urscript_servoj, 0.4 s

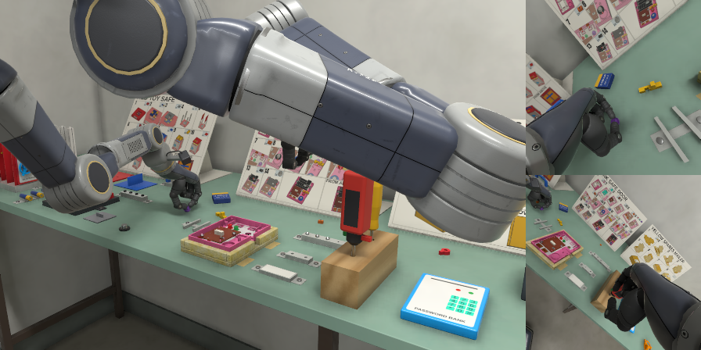R joints 61 69 -77 131 51 -90 49, 406 -171 241, 0 0 -100, 99 17 0, 4, tips 18 33 106, 18 61 108, 6 44 74, -10 40 66, -21 39 59. L joints -2 39 32 57 -2 -58 -29, 641 307 12, 0 0 -100, -100 0 0, 1, tips 18 -34 107, 18 -56 109, 6 -45 62, -10 -42 56, -22 -42 51. Torso joints 621. Base. Camera -206 -532 428, 79 55 -27, 57 -82 -1
servoj([1.0675, 1.1996, -1.3481, 2.2822, 0.8944, -1.5688, 0.8611]) # right
rq_move(243) # right
set_thumb([0.018, 0.033, 0.106]) # right
set_index([0.018, 0.061, 0.108]) # right
set_middle([0.006, 0.044, 0.074]) # right
set_ring([-0.010, 0.040, 0.066]) # right
set_little([-0.021, 0.039, 0.059]) # right
servoj([-0.0317, 0.6773, 0.5515, 0.9879, -0.0387, -1.0059, -0.5029]) # left
rq_move(251) # left
set_thumb([0.018, -0.034, 0.107]) # left
set_index([0.018, -0.056, 0.109]) # left
set_middle([0.006, -0.045, 0.062]) # left
set_ring([-0.010, -0.042, 0.056]) # left
set_little([-0.022, -0.042, 0.051]) # left
set_torso([0.621])
set_base([0.000, 0.000, 0.0000])

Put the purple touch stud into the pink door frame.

servoj([1.0683, 1.1996, -1.3480, 2.2829, 0.8946, -1.5687, 0.8609]) # right
set_thumb([0.018, 0.032, 0.106]) # right
set_ring([-0.010, 0.041, 0.065]) # right
servoj([-0.0724, 0.6896, 0.5336, 1.1332, -0.0661, -1.1496, -0.4469]) # left
rq_move(255) # left
set_thumb([0.018, -0.040, 0.103]) # left
set_index([0.020, -0.048, 0.104]) # left
set_little([-0.022, -0.042, 0.050]) # left
set_base([0.000, 0.000, 0.0001])
